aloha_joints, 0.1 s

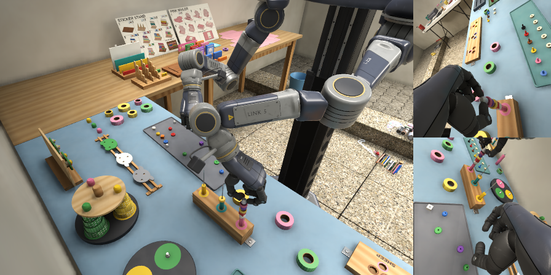R joints 50 31 -53 102 51 -87 -33, 472 -163 943, 2 2 -100, 62 78 3, 10, tips 17 29 106, 18 66 108, 7 43 74, -10 40 66, -22 39 59. L joints -4 77 -81 30 53 -115 144, 580 143 945, -1 2 -100, 40 -92 -3, 3, tips 17 -32 106, 18 -58 108, 6 -44 74, -10 -40 66, -21 -39 59. Torso joints 631. Base. Camera 907 356 1444, -53 -58 -62, -74 67 0
[-0.064, 1.344, -1.406, 0.530, 0.931, -2.012, 2.507, 0.04, 0.017, -0.032, 0.106, 0.018, -0.058, 0.108, 0.006, -0.044, 0.074, -0.010, -0.040, 0.066, -0.021, -0.039, 0.059, 0.869, 0.539, -0.919, 1.783, 0.881, -1.519, -0.581, 0.11, 0.017, 0.029, 0.106, 0.018, 0.066, 0.108, 0.007, 0.043, 0.074, -0.010, 0.040, 0.066, -0.022, 0.039, 0.059, 0.631, 0.000, 0.000, 0.000]

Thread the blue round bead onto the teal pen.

[0.060, 1.337, -1.508, 0.825, 0.897, -1.956, 2.364, 0.00, 0.018, -0.036, 0.104, 0.020, -0.055, 0.106, 0.006, -0.044, 0.071, -0.010, -0.040, 0.063, -0.020, -0.039, 0.056, 0.869, 0.540, -0.919, 1.784, 0.882, -1.520, -0.579, 0.11, 0.017, 0.029, 0.106, 0.018, 0.065, 0.108, 0.007, 0.043, 0.074, -0.010, 0.040, 0.066, -0.021, 0.039, 0.059, 0.630, 0.000, 0.000, 0.000]
